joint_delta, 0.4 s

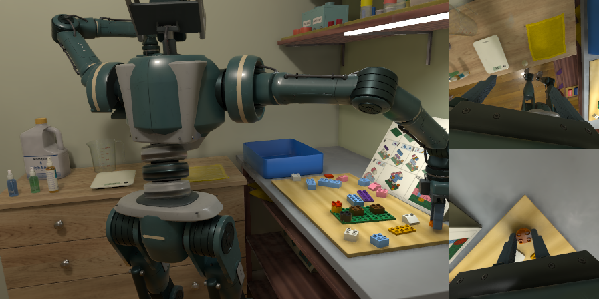R joints 85 112 -119 76 -79 58 52, 128 -704 36, -1 0 -100, -100 3 1, 30. L joints -20 134 40 108 132 -88 41, 380 260 402, 0 0 -100, 0 -100 0, 110. Torso joints 446. Base. Camera -897 -471 465, 92 32 -23, 32 -95 -4

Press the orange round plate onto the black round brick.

R463594585702410539554471 L498499498504497504501500 T503 B500500500
